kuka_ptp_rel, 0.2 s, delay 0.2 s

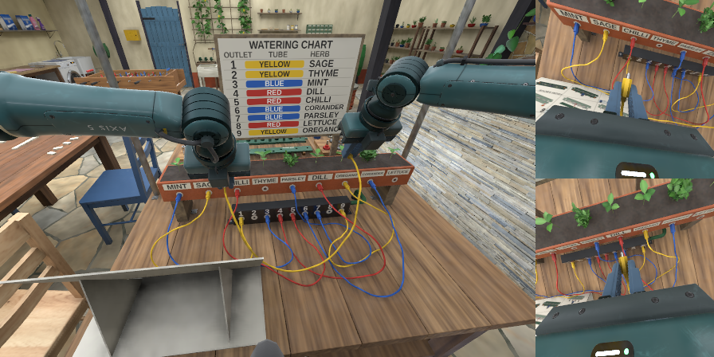R joints 118 42 -112 94 90 -65 46, 586 -209 327, 49 5 -87, 11 -99 0, 13. L joints 114 30 -104 111 -100 80 -92, 493 94 301, 48 6 -87, 11 -99 -1, 13. Torso joints 485. Base. Head 0 35. Camera 117 0 580, 82 0 -58, 0 -100 0

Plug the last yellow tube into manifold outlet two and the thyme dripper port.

R: PTP_REL {A1 -1.05, A2 -0.52, A3 -0.26, A4 0.43, A5 -1.26, A6 0.82, A7 1.42}
R: GRIP(0.3)
L: PTP_REL {A1 -3.67, A2 -3.77, A3 -1.90, A4 -2.98, A5 -3.57, A6 -1.83, A7 2.22}
L: GRIP(0.3)
